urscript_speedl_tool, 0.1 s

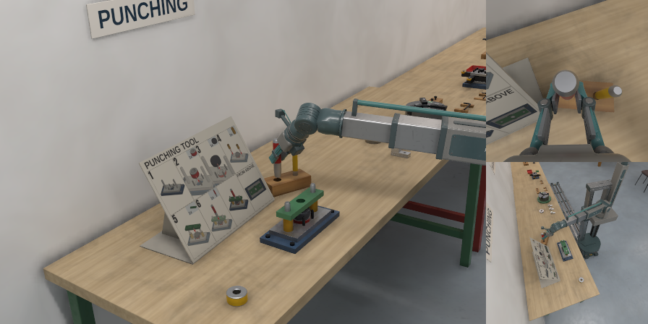R 73 702 1699, -38 73 56, 83 0 56, 24. Base. Camera 1686, -2 39 92, 100 6 0

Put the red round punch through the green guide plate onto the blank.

speedl(in_tool([-0.079, -0.085, -0.192, 0.30, -0.01, -0.36]), a=5)
rq_move(255)
set_base([0.000, 0.000, 0.00])
